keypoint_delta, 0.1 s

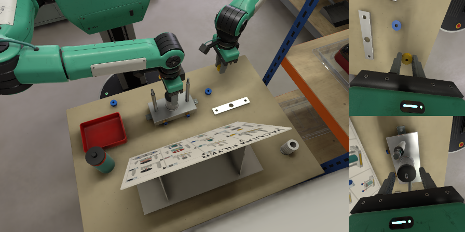R -30 635 410, -1 100 -1, -35 0 94, 60. L 157 653 540, 0 100 -1, -34 1 94, 25. Base. Camera 745, -3 89 45, 100 3 0

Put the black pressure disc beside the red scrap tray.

R499500500488500537515500462 L500500500509500476491500523 B500500500
